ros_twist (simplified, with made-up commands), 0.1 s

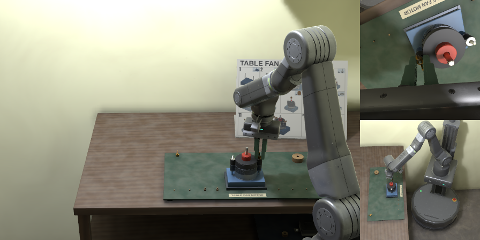R 360 -364 969, 0 0 -100, 100 7 0, 10. Camera 20 1298 1965, 31 -83 -46, -94 -35 0

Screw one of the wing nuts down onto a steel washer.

twist: {linear: {x: 0.000, y: 0.000, z: 0.000}, angular: {x: 0.00, y: 0.00, z: -2.09}}
gripper: {position: 0.000}
